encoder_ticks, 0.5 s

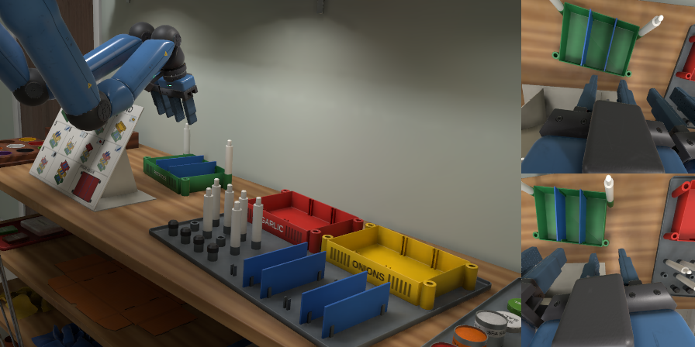R joints -18 27 96 -4 -104 11, 618 -53 233, 34 4 -94, 10 -99 0, 38. L joints -18 30 93 -4 -103 10, 631 56 234, 33 -4 -94, -11 -99 1, 38. Torso joints 801. Base. Camera -355 -1303 527, 69 67 -27, 71 -70 6
1840,2361,3139,2002,869,2170,38,1847,2384,3102,2006,879,2163,38,801,0,0,2048

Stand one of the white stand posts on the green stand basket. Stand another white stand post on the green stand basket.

1840,2360,3140,2002,869,2170,38,1846,2384,3103,2005,878,2163,38,801,-45,-92,2047
